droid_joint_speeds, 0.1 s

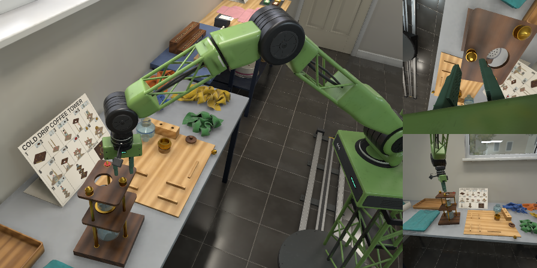R joints -16 52 72 -2 56 91, 1000 268 362, 0 -4 -100, 96 29 -1, 36. Torso joints 816. Base. Camera 816 1062 1189, -4 -78 -63, -99 -3 10

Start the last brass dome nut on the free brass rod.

[-0.08, -0.11, 0.26, -0.67, -0.04, -0.55, 0.66, 0.000, 0.000, 0.000, 0.00]
